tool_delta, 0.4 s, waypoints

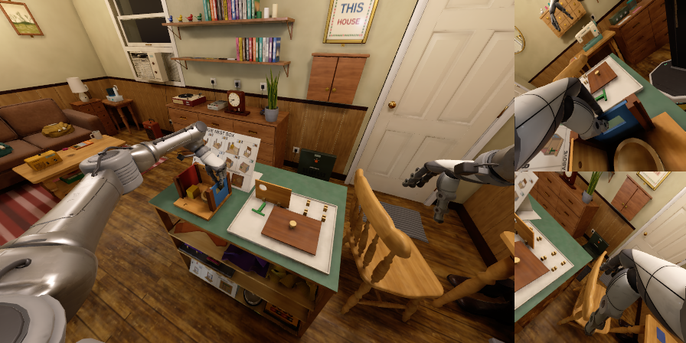R 431 330 314, 0 100 0, 20 0 98, 104, tips 9 -10 133, 25 112 135, 7 113 135, -11 113 131. L -180 533 611, 8 100 -3, -92 9 39, 0, tips 17 -39 134, 18 -60 136, 7 -48 68, -11 -46 60. Base. Head 11 37. Camera 675, 0 61 79, 100 0 0

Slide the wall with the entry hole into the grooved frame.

R500500500500500500500 L501498478500500500512t499509500i499490499m500501507r500501507 B500500500 E499500
